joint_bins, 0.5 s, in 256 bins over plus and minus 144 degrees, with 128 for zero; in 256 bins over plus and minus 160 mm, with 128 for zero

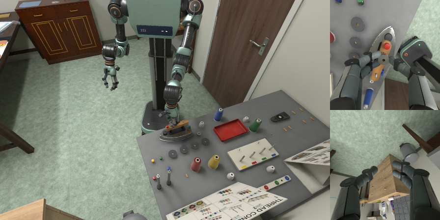R joints -15 8 138 0 -100 -64, 390 -278 188, 39 -11 -91, 36 93 5, 32, tips 0 -25 145, 12 24 147, -12 24 147. L joints 39 -9 64 -7 -103 49, 608 159 155, 0 0 -100, -71 -70 0, 16, tips 0 16 145, 12 -17 146, -12 -17 146. Torso joints 824. Base. Camera 1189 199 942, -65 -8 -76, -12 99 0

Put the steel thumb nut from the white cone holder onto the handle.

128 128 128 128 128 128 65 128 128 128 128 128 128 128 128 128 128 128 127 128 129 128 2 128 129 129 128 128 128 128 128 128 128 128 128 128
